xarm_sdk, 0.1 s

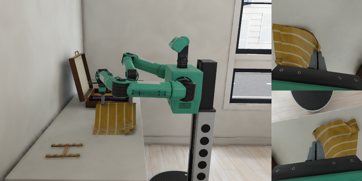R 408 -19 155, 1 1 -100, 0 100 1, 2. L 613 -20 154, 1 0 -100, 0 -100 0, 3. Base. Camera 405 1667 686, -2 -97 -25, -100 1 2
right.set_servo_cartesian([407.7, -18.6, 155.5, 179.5, 0.3, -179.9])
right.set_gripper_position(19)
left.set_servo_cartesian([612.7, -20.1, 154.0, 179.8, -0.4, 0.2])
left.set_gripper_position(20)
base.move(0.0, 0.0, 0.0)

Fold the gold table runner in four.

right.set_servo_cartesian([408.5, -14.7, 177.7, 179.5, 0.2, -179.9])
right.set_gripper_position(43)
left.set_servo_cartesian([613.5, -16.3, 176.1, 180.0, -0.3, 0.2])
left.set_gripper_position(40)
base.move(0.1, 0.1, 0.0)
